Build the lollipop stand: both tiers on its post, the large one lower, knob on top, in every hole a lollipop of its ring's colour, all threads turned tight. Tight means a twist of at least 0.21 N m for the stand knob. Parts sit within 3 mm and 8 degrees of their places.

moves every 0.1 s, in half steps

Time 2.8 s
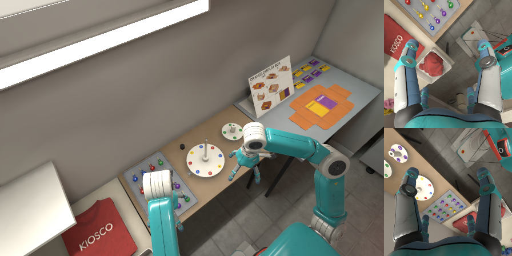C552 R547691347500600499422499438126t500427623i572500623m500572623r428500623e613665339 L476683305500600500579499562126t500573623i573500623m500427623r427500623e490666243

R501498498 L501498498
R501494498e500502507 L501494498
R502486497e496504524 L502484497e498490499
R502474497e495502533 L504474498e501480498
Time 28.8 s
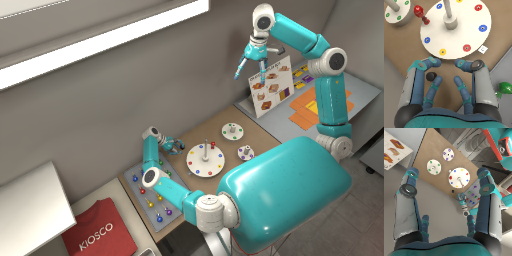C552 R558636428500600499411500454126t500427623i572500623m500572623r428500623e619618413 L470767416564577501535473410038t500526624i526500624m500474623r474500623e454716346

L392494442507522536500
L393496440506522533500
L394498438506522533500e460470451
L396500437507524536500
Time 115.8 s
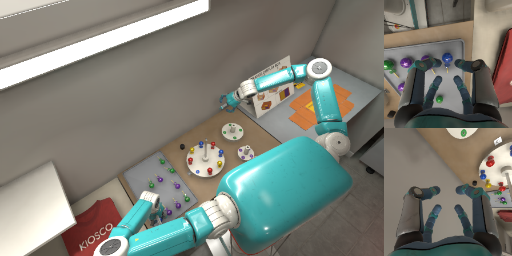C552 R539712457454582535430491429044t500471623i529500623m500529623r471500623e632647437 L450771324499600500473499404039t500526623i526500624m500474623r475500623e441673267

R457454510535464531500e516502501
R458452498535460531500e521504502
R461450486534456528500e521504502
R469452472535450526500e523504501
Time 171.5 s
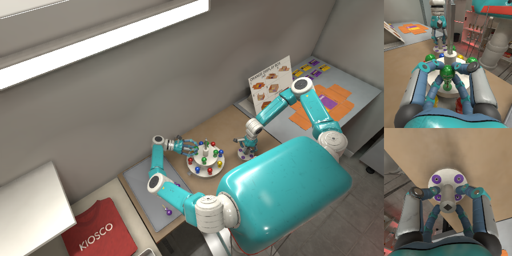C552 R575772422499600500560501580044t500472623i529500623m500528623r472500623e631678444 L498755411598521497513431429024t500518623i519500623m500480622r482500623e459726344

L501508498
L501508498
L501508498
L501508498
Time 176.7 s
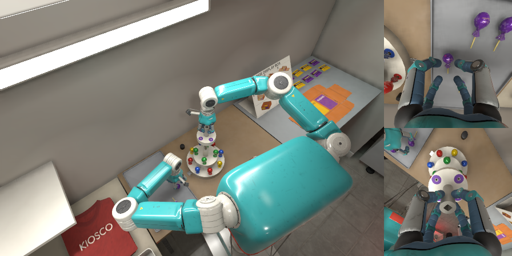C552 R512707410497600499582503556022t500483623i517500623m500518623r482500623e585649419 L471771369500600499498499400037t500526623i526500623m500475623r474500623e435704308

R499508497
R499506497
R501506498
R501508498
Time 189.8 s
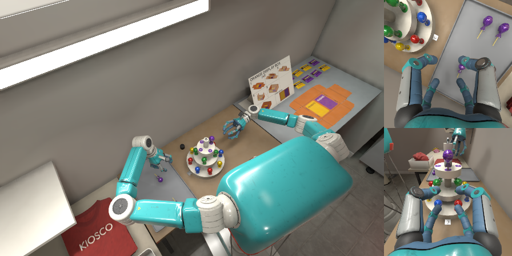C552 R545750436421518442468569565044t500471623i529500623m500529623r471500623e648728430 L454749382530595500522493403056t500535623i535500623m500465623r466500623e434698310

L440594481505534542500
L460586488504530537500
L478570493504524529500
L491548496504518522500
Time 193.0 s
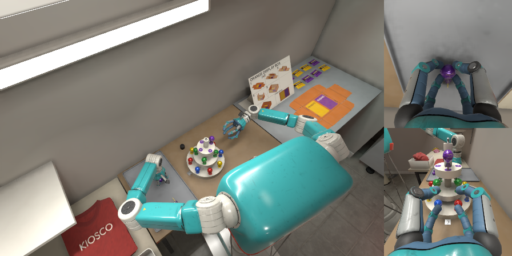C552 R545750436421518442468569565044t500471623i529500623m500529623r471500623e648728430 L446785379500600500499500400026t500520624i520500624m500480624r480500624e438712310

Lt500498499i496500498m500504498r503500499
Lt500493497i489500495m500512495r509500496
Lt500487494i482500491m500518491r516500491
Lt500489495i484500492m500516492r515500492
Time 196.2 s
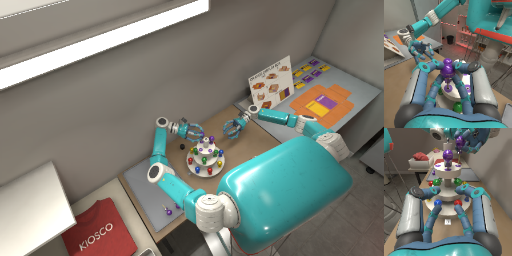C552 R545750436421518442468569565044t500471623i529500623m500529623r471500623e648728430 L505730417597521487506430428024t500520623i519500623m500482623r481500623e460716352

L502498497499500497500i484501492m501515493r514501493
Li484501492m501515493r513501493
L501498498i485501493m501515493r514501494
Li485501493m501515493r514501494
Li485501493m501515493r514501494
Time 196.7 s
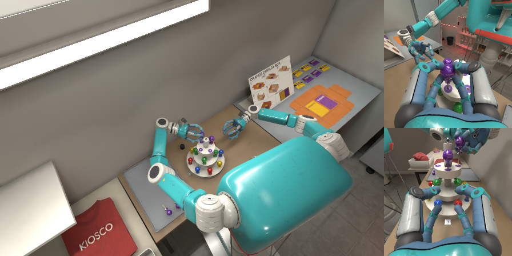C552 R545750436421518442468569565044t500471623i529500623m500529623r471500623e648728430 L505730417597520487505430428024t500520623i519500623m500482623r481500623e461717352

Li485501493m502515493r514501493
L501500498i485501493m502515493r514501493
L501504496i485501493m502515493r514501493
L501506496i485501493m502515493r514501494
L501508498i485501493m502515493r514501494
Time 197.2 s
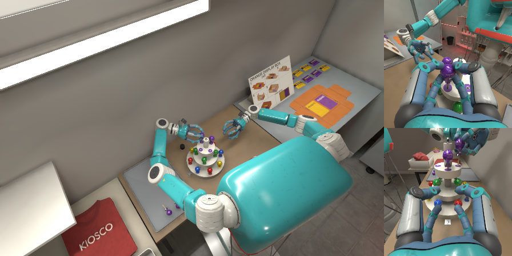C552 R545750436421518442468569565044t500471623i529500623m500529623r471500623e648728430 L505731417597520487505430428024t500520623i519500623m500482623r481500623e461717352

L501508498i485501493m502515493r514501494
L501508498i485502493m502515493r514502493
L501508498i485502493m502515493r514502493
L501508498i485502493m502515493r514502493
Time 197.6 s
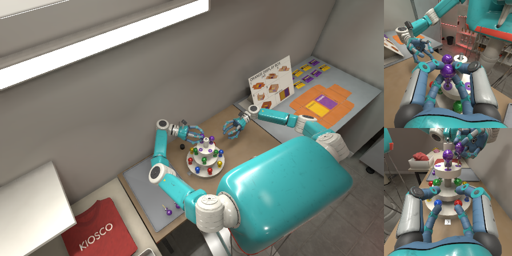C552 R545750436421518442468569565044t500471623i529500623m500529623r471500623e648728430 L505734417597520487505430428024t500520623i519500623m500482623r481500623e461718352

L501508498i485502493m502515494r514502494
L501508498i485502493m502515493r513502494
L499508497i485502493m502515493r513502494
L499508497i485502493m502515493r514502494
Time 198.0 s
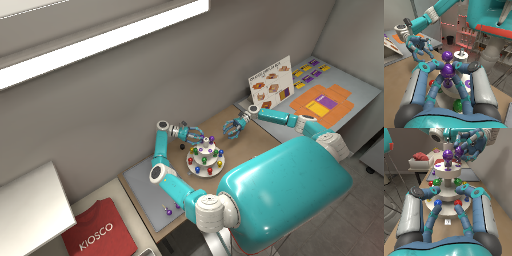C552 R545750436421518442468569565044t500471623i529500623m500529623r471500623e648728430 L505736417597520487505430428024t500520623i519500623m500482624r481500623e462719352

L501506498i485502493m502515493r514502494
Li485502493m502515493r514502494
Li485502493m502515493r514502494
L501498498i485502493m502515493r513502494
Li485502493m502515493r513502494
Li484502493m502515493r513502494
Lt500492497i488501495m501511495r510501496
Lt500497499i496500499m500504499r504500499
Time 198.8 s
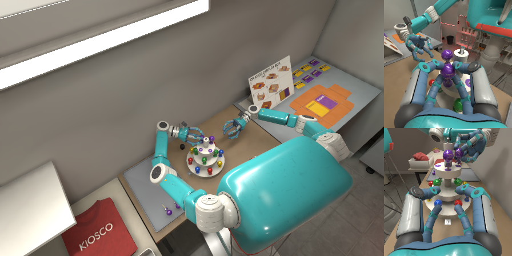C552 R545750436421518442468569565044t500471623i529500623m500529623r471500623e648728430 L505737417597520487505430428024t500520623i519500623m500482624r481500623e462719353

L498496499t500501500i501500500m500499500r499500500
L496496499502500501500t500502500i502500500m500498500r498500500
L494494498502502504500t500503500i503500500m500497500r497500500
L487492494506504509500t500504500i504500500m500496500r496500500
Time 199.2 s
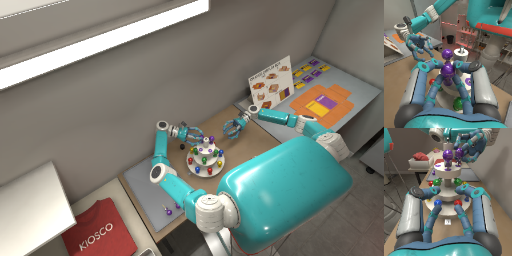C552 R545750436421518442468569565044t500471623i529500623m500529623r471500623e648728430 L504737417597522486505431428029t500522623i522500624m500479624r479500624e462718353

L481490489510506514500t500504500i505500500m500494500r495500500
L474490478514508519500i503500499m500496499
L470494463516510526500
L463504441520510531500
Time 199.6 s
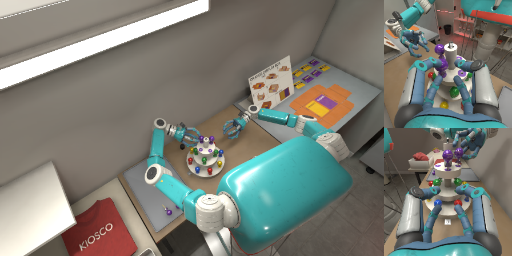C552 R545750436421518442468569565044t500471623i529500623m500529623r471500623e648728430 L499736412591537484510439421037t500526623i525500623m500475623r474500624e457715349

L458514419524512536500
L456524400525514538500e433488402
L459532390525514538500
L461540387523516537500
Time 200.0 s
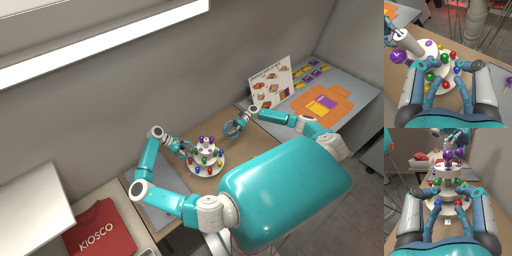C552 R545750436421518442468569565044t500471623i529500623m500529623r471500623e648728430 L490741395578561485517456412038t500526623i525500623m500475623r474500624e443713328

L464544386519518537500
L467548388517518536500
L470552388515520534500
L471554389514522536500
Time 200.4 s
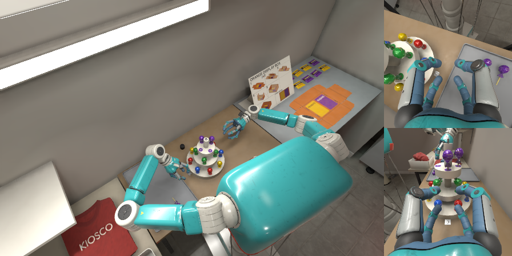C552 R545750436421518442468569565044t500471623i529500623m500529623r471500623e648728430 L481754368553584487513476404038t500526623i525500623m500475623r474500624e436709304

L473556390515526539500
L477556398517530543500
L481550410519532547500
L490536440520528542500
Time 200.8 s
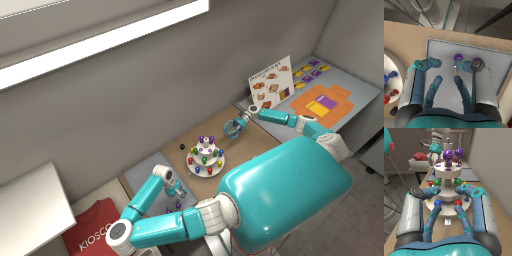C552 R545750436421518442468569565044t500471623i529500623m500529623r471500623e648728430 L475767346520597491497491400038t500526623i525500623m500475623r474500624e436701285

L495522468516522533500
L499510487512514522500
L501504496507508514500
L501500498504504508500
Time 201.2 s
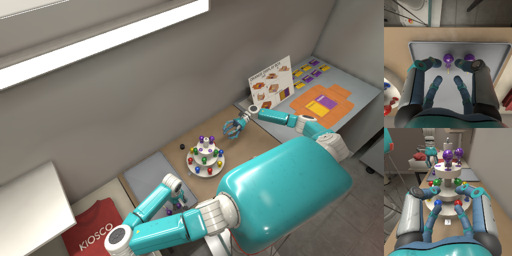C552 R545750436421518442468569565044t500471623i529500623m500529623r471500623e648728430 L474770342501600499486499401038t500526623i525500623m500475623r474500624e437701282

hold
L501498498
hold
hold
L498516499502502501500
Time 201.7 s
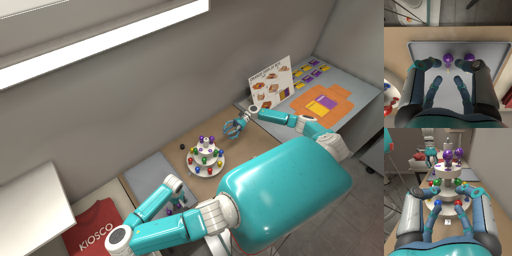C552 R545750436421518442468569565044t500471623i529500623m500529623r471500623e648728430 L474771342500600499486499401038t500526623i525500623m500475623r474500624e437701282

L498534499
L498548499
L500554500
L500546500
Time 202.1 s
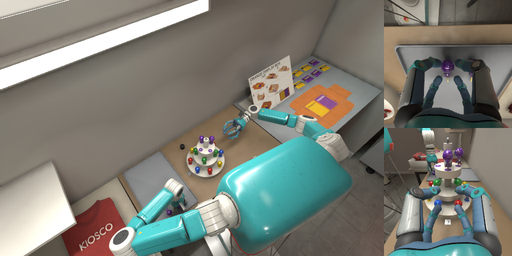C552 R545750436421518442468569565044t500471623i529500623m500529623r471500623e648728430 L473782342500600500485500401038t500526623i525500623m500475623r474500624e438707282

L500530500
L499516497
L501506498
hold
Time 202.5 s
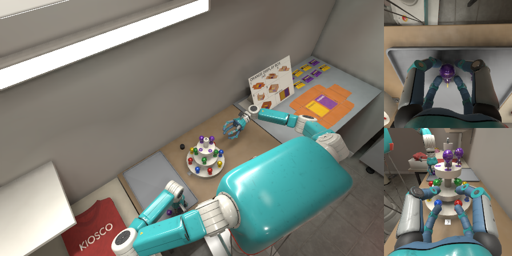C552 R545750436421518442468569565044t500471623i529500623m500529623r471500623e648728430 L473786342499600500485500401038t500526623i525500623m500475623r474500624e439710282

L500498500
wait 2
Lt500495499i496500500m500504500r505500499
Lt500494500m500505500r506500500
Li496500500
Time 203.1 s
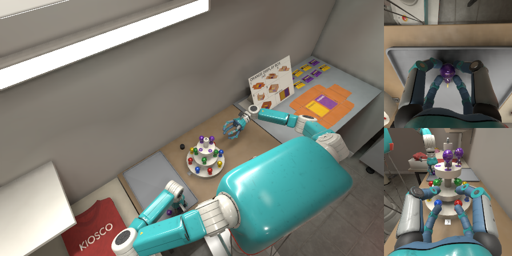C552 R545750436421518442468569565044t500471623i529500623m500529623r471500623e648728430 L473786342499600500485500401031t500522623i523500623m500478623r478500623e439710282

Lt500495500i495500500m500505500r505500500
Lt500495500i495500500m500505500r506500500
Lt500499500i499500500m500502500r506500500
Lt500497498i496500498m500504498r504500498
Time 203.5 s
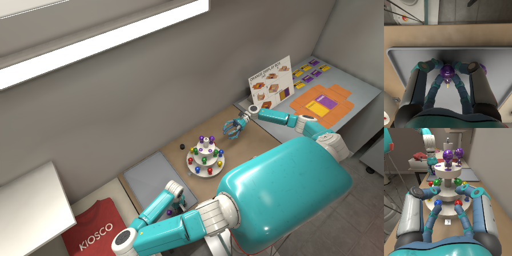C552 R545750436421518442468569565044t500471623i529500623m500529623r471500623e648728430 L473786342499600500485500401027t500520624i522500624m500479624r481500624e439710282

Lt500492496i488500495m500511495r511500495
Lt500489495i484500493m500515493r514500492
hold
hold
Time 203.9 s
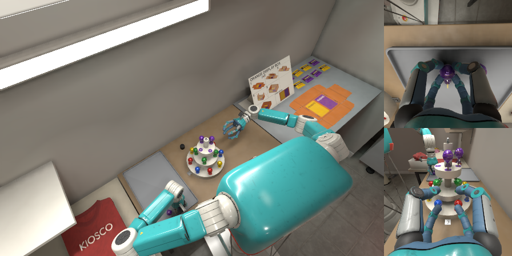C552 R545750436421518442468569565044t500471623i529500623m500529623r471500623e648728430 L473786342499600500485500401024t500519623i520500623m500481623r482500623e439710282

L501494498499496497500
L500490500500492493500
L501484503502486487500
L500474507502480479500
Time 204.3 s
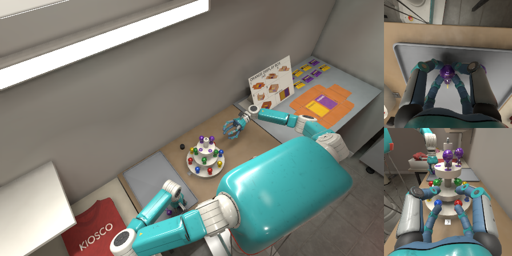C552 R545750436421518442468569565044t500471623i529500623m500529623r471500623e648728430 L473783342507600501493501400024t500519623i520500623m500481623r482500623e439708281

L504460519500474468500
L508446532498468460500
L514430551498464453500
L521418565498462450500
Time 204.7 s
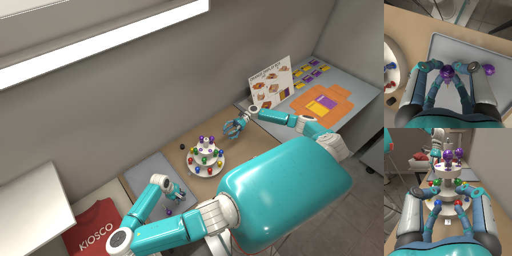C552 R545750436421518442468569565044t500471623i529500623m500529623r471500623e648728430 L476771351537593505518498402024t500519623i520500623m500481623r482500623e437703281

L532412575495462451500
L538412579494460452500m501514494r513500494
L544414581494460455500m501514494
L551416582495460458500m501514494
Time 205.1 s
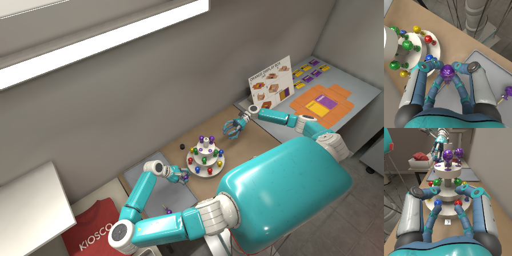C552 R545750436421518442468569565044t500471623i529500623m500529623r471500623e648728430 L484754367561578515541486410024t500519623i520500623m500481623r482500623e436706288

L559420581495458461500m501514494
L563426579499454463500m501514494
L568432575500450464500t500490495i484500493m501515493r514500493
L571440570500446464500m501515493e504514529
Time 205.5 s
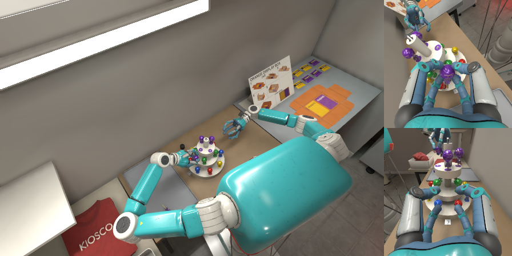C552 R545750436421518442468569565044t500471623i529500623m500529623r471500623e648728430 L499736387571557541565467432024t500519623i520500623m500481623r482500623e437711297

L567454558501448467500t500488495i483500492m501517492r516500492
L557468544503452471500t500487494i481500491m501519491r518500491
L549478531505458472500i480500490m501520490
L542484524505462475500t500489495i483500492m501517492r516500492
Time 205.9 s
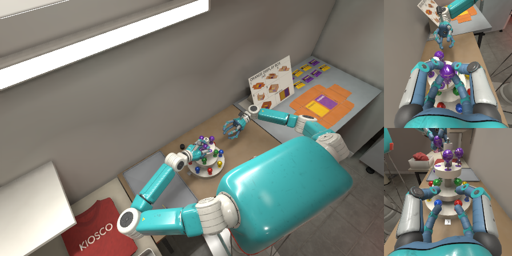C552 R545750436421518442468569565044t500471623i529500623m500529623r471500623e648728430 L511729398564541565576453455024t500518623i520500623m500481623r482500623e439715302

L535492516504464476500t500491496i486500494m501514494r513500494
L527496513504466476500m501514494
L519500508504466476500m501514494
L514502505504468476500m501514493
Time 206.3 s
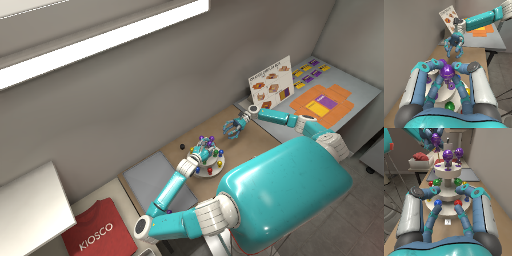C552 R545750436421518442468569565044t500471623i529500623m500529623r471500623e648728430 L516729401551528581575440473024t500519623i520500623m500481623r482500623e450734301

L508502503503474481500i485500493m502514493
L503502502503480485500m502514493
L503502499501486488500m502514494
L503500499500492493500m502514494
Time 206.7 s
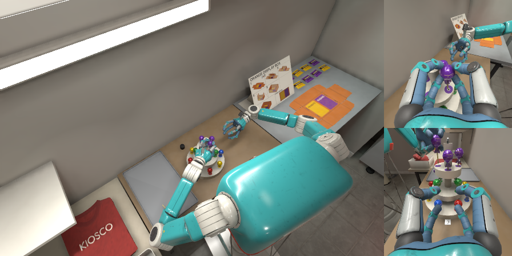C552 R545750436421518442468569565044t500471623i529500623m500529623r471500623e648728430 L517730401543522588571432482024t500519623i520500623m500481623r482500623e463747297

Lm502514494
L501498498501498498500m502514494
Lm502514494
L501498498m502514493
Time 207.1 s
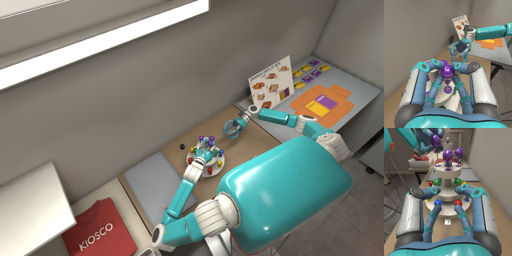C552 R545750436421518442468569565044t500471623i529500623m500529623r471500623e648728430 L517730401541521589571431483024t500519623i520500623m500481623r482500623e465749296

Lm502514493
Lm502514493
Lm502514494
L501502498m502514494
L502506497497500501500m502514494
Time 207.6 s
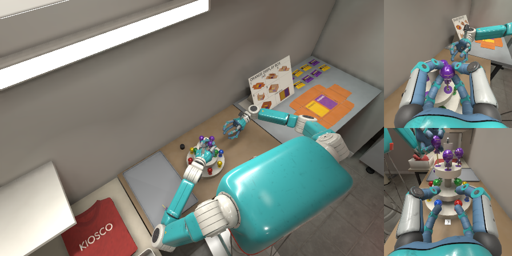C552 R545750436421518442468569565044t500471623i529500623m500529623r471500623e648728430 L517731401541521589571431483024t500519623i520500623m500481623r482500623e465749296

L502508497m502514494
L501508498500500500500m502514494
L500508500m502514494
L501508498m502514494
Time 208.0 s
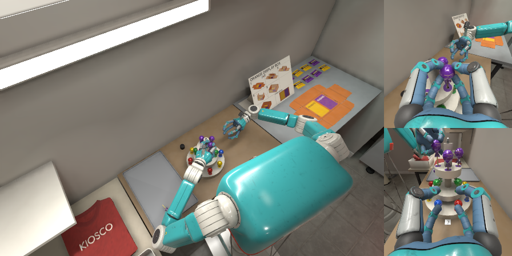C552 R545750436421518442468569565044t500471623i529500623m500529623r471500623e648728430 L517732401541522588571431484024t500519623i520500623m500481623r482500623e465749295

L501508498m502514494
L501508498m502514494r512500494
L500508500m502514494
L500508500m502514494
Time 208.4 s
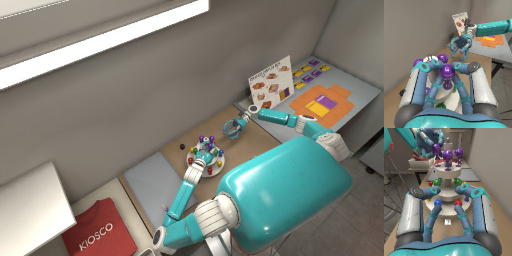C552 R545750436421518442468569565044t500471623i529500623m500529623r471500623e648728430 L517735401541522588571431484024t500519623i520500623m500481623r482500623e466749294

L501508498m502514494
L499508497m502514494
L499506497m502514494
Lm502514494
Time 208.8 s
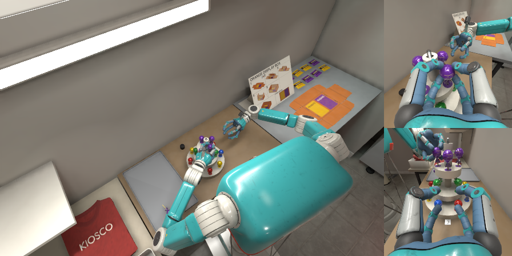C552 R545750436421518442468569565044t500471623i529500623m500529623r471500623e648728430 L517737401541522588571431484024t500519623i520500623m500481623r482500623e466749292

Lm502514494
Lm502514494
Lm502514494
Lm502514494
Lt500493497i488500495m502511495r509500496
Lt500498499i496500499m501504499r503500499
Lt500501500i501500500m500499500r499500500
L499496497499502502500t500502500i502500500m500498500r498500500
L499496497499504504500t500503500i503500500m500497500r497500500
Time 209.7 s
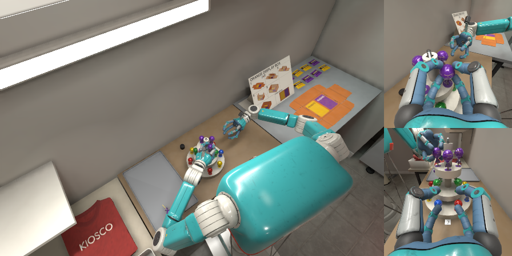C552 R545750436421518442468569565044t500471623i529500623m500529623r471500623e648728430 L517737401541522588571431484027t500520623i522500624m500479623r481500623e466749292

L498496496500508507500
L496496495498512511500
L492496490497518515500i500500499
L489498488498524518500i499500500r499500500
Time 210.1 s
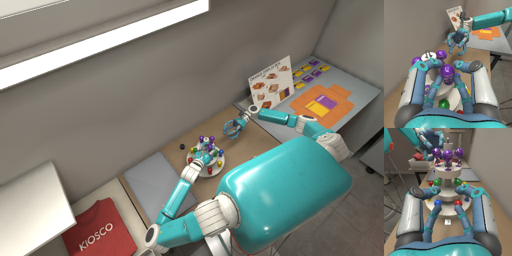C552 R545750436421518442468569565044t500471623i529500623m500529623r471500623e648728430 L516737400548527584574437478032t500523623i524500623m500477623r478500623e457742294

L483500486497528519500
L479500481495530521500r499500500
L474502478497532519500
L468506476496532517500t500501500
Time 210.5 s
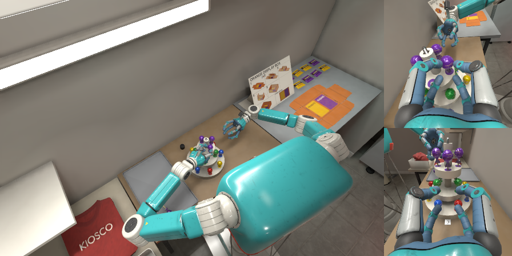C552 R545750436421518442468569565044t500471623i529500623m500529623r471500623e648728430 L512738396561537570576448462032t500523623i523500623m500477623r477500623e440718298

L460508473496528517500e465408498
L461510469498528518500e489462481
L463510465499532516500e500492476
L452518453498538521500e500494468
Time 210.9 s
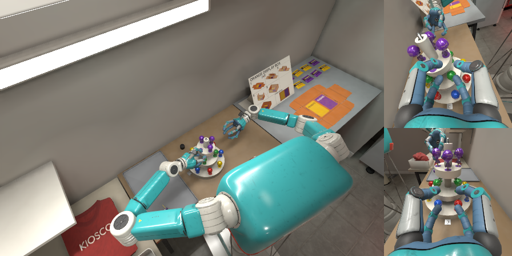C552 R545749436421518442468569565044t500471623i529500623m500529623r471500623e648728430 L504740389569547555572456447033t500523623i523500623m500477623r477500623e436706295

L434528434499546526500
L424534420501548530500
L423536414502546533500
L426540414503542536500
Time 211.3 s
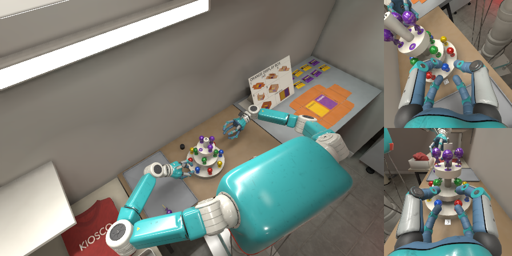C552 R545750436421518442468569565044t500471623i529500623m500529623r471500623e648728430 L490747375573560534560468427033t500524623i523500623m500477623r477500623e436701286

L430542411503540538500
L433542409504538544500
L439544408505538547500
L447542411502536550500
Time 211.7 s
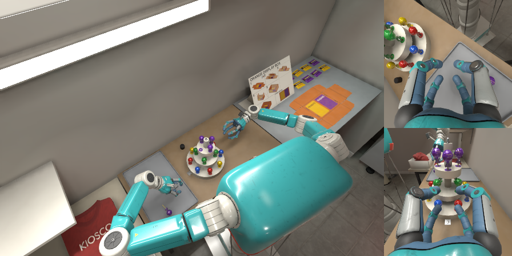C552 R545750436421518442468569565044t500471623i529500623m500529623r471500623e648728430 L473759352555582514540489409033t500524623i523500623m500477623r477500623e437690277

L454540418501534552500
L464536432501536552500
L475532444499536552500
L484524460497532547500i501500500
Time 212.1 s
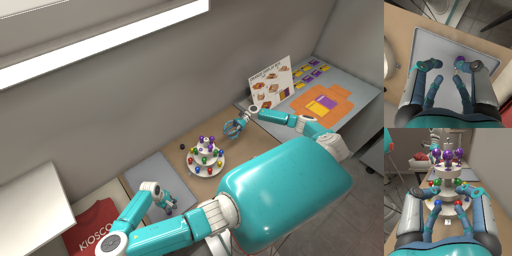C552 R545750436421518442468569565044t500471623i529500623m500529623r471500623e648728430 L464768336522597504516500401033t500524623i523500623m500477623r477500623e438681272

L491516477499528538500
L497508491499522526500
L499504497499514516500
L499502497499508509500
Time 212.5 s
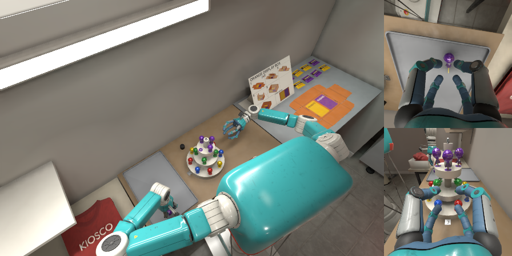C552 R545750436421518442468569565044t500471623i529500623m500529623r471500623e648728430 L462770333501600501499501400033t500524623i523500623m500477623r477500623e438684273

L501500498498504503500
L501498498499502502500
hold
hold
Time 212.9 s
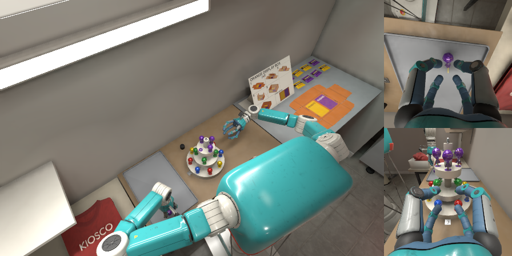C552 R545750436421518442468569565044t500471623i529500623m500529623r471500623e648728430 L462771333499600500497500400033t500524623i524500623m500477623r477500623e438685273

L500500500m500499500r499500500
L500514500t500502500i502500500m500497500r497500500
L501532498
L501548498m500498500
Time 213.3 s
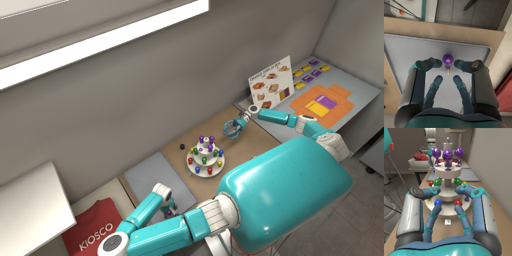C552 R545750436421518442468569565044t500471623i529500623m500529623r471500623e648728430 L462773333499600500497500400035t500524623i524500623m500476623r476500623e438688273

L500554500
L500544500
L501530498
L501516498
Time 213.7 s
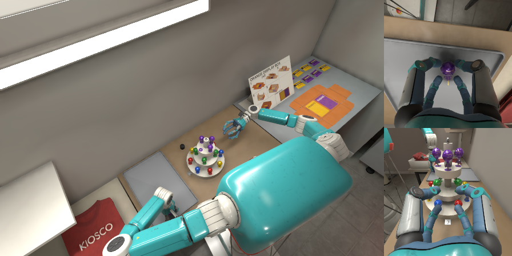C552 R545750436421518442468569565044t500471623i529500623m500529623r471500623e648728430 L462784333500600500497500400038t500525623i525500624m500474623r474500623e438697274

L501506498
hold
hold
L500498500
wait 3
Lt500495500i494500500m500505500r505500500
